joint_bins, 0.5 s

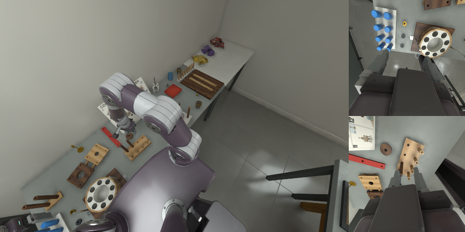R joints -13 32 38 89 0 22 72, 427 -102 219, -1 0 -100, -86 -52 1, 37. L joints 43 24 22 107 0 27 -43, 323 433 303, 0 0 -100, 0 -100 0, 94. Torso joints 881. Base. Head -48 58. Camera -11 -49 962, 36 -39 -85, -74 -67 0

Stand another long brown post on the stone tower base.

104 140 122 113 126 136 148 100 128 128 128 128 128 128 128 255 128 128 128 128 128 128
